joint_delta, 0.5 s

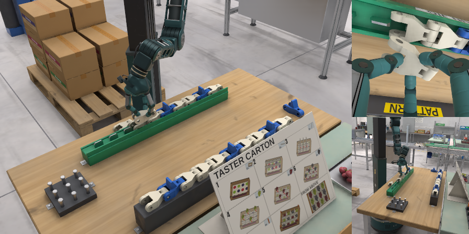R joints 100 24 89 -25 -86 -129, -27 -466 132, 11 -5 -99, 88 47 7, 27, tips 0 -20 153, 20 11 152, -19 11 152. Torso joints 811. Base. Camera 262 -1548 921, -12 80 -59, 99 13 -4

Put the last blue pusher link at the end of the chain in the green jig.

R551524410528659324486t500513494i484490492m515492492 B500500500
